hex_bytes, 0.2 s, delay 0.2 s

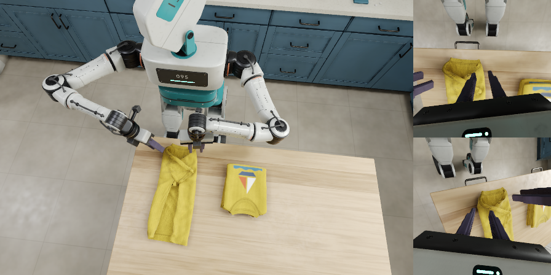R -215 1068 416, 40 91 -5, 82 -38 -43, 41. L -47 1080 412, -5 100 0, 100 5 6, 35. Base. Camera 1155, 0 92 40, 100 0 0

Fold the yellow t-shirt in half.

80F7D789582A80C6C5AEF7F57E487C815808849B2F800800800
